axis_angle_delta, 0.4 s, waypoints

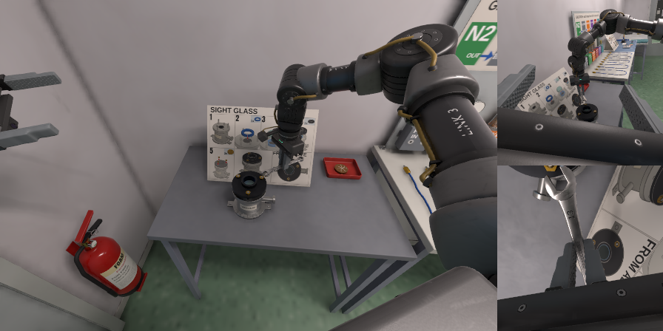R 589 -323 148, 0 0 -100, 99 14 0, 12. L 555 180 476, 0 -100 4, -94 -1 -34, 110. Base. Camera 129 -28 638, 69 -25 -68, -34 -94 0

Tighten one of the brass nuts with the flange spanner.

right position: 0.0 0.1 -0.9; rotation: -0.17 -0.89 -0.41 0.2; gripper: 0.0
left position: -0.1 0.1 -0.1; rotation: 0.90 0.04 0.42 0.6
base: 0.0 0.0 -0.1
